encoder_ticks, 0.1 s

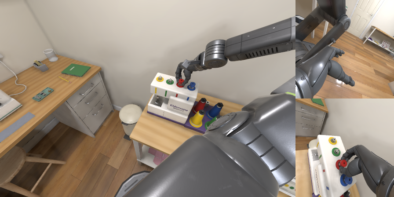R joints 20 128 -44 130 67 -26 62, 316 -466 1024, 0 0 -100, 97 -26 0, 22, tips 15 27 124, 24 64 126, 6 64 126, -10 41 66, -21 39 59. L joints -2 18 -26 31 41 -94 -107, -83 334 539, -77 44 -47, 51 86 -3, 96, tips 15 12 123, 21 -106 124, 4 -106 125, -13 -107 122, -28 -104 102. Torso joints 330. Base. Head -37 49. Camera 59 -49 1419, 51 -40 -76, -61 -80 1
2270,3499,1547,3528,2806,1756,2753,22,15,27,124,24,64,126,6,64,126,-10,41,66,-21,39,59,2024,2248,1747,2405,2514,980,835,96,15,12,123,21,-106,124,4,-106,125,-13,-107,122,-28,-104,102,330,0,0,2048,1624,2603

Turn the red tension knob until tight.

2294,3443,1590,3563,2730,1560,2967,4,19,60,111,21,47,119,6,50,118,-10,41,63,-20,39,57,2024,2249,1747,2406,2514,980,835,96,15,12,123,21,-106,124,4,-106,125,-13,-107,122,-28,-104,102,330,0,0,2048,1624,2603
